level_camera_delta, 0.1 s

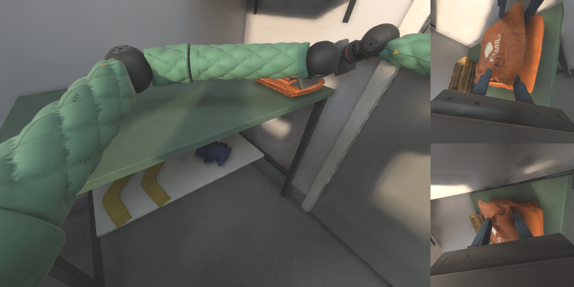R 421 233 763, -35 60 72, 34 80 -50, 46. L 297 234 679, 11 49 86, 34 80 -50, 46. Base. Head 3 39. Camera 310, 0 64 77, 100 0 0

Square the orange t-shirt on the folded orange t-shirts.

R500498500 L500498499 B500500500
